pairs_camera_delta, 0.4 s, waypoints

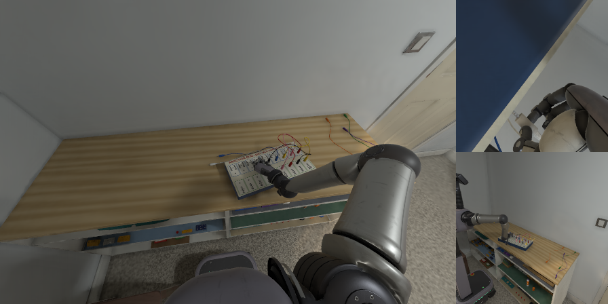R 159 40 734, 16 -55 82, -99 -13 10, 1, tips 15 28 90, 16 46 92, 6 38 53, -8 36 47. Base. Head -8 52. Camera 675, 0 -61 -79

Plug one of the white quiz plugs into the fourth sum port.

position x=+0 y=+2 z=+0 rotation rx=-0.4 ry=-0.1 rz=+0.1 grip=-1 thumb thumb_x=+1 thumb_y=+16 thumb_z=-9 index index_x=+4 index_y=-16 index_z=-12 ring ring_x=+0 ring_y=+0 ring_z=+0 | base forward=+0 left=+0 turn_left=+0.0
